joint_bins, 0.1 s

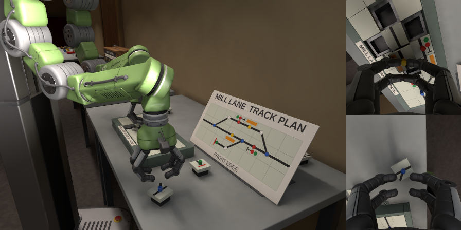R joints 30 -23 60 66 134 128 -92, 400 -381 66, 0 0 -100, -96 -29 0, 24, tips 18 -20 131, 18 20 131, -18 20 130, -18 -20 130. L joints -41 -19 38 91 125 142 -15, 331 -24 69, 0 0 -100, 100 -3 0, 7, tips 18 12 130, 18 -11 130, -18 -6 129, -18 5 129. Torso joints 772. Base. Camera 429 -902 423, 2 94 -34, 100 -3 -2

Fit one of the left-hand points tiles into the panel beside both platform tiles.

128 129 125 128 130 125 130 48 128 128 128 128 128 128 128 128 128 128 128 128 128 129 126 128 130 126 130 0 128 128 128 128 128 128 128 128 128 128 128 128 128 128 128 128
